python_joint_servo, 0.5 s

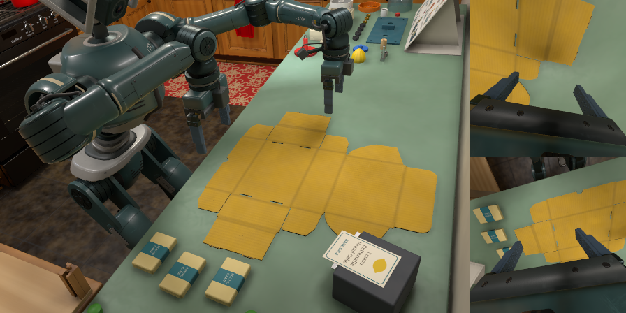R joints 116 38 -92 105 -66 98 -112, 407 -133 192, 0 0 -100, 0 100 0, 105. L joints 103 29 -98 62 -79 93 -146, 587 213 109, 1 -1 -100, -2 100 -1, 109. Torso joints 322. Base. Camera 817 -742 675, -41 68 -61, 90 43 -12
right.servo_j([2.028, 0.656, -1.611, 1.828, -1.158, 1.707, -1.949])
right.gripper.move(0.105)
left.servo_j([1.791, 0.503, -1.715, 1.086, -1.375, 1.617, -2.552])
left.gripper.move(0.109)
torso.move(0.322)
base.move(0.000, 0.000, 0.000)

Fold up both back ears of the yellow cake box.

right.servo_j([1.921, 0.612, -1.678, 1.513, -1.296, 1.681, -2.248])
right.gripper.move(0.038)
left.servo_j([1.752, 0.480, -1.723, 1.049, -1.391, 1.583, -2.568])
left.gripper.move(0.042)
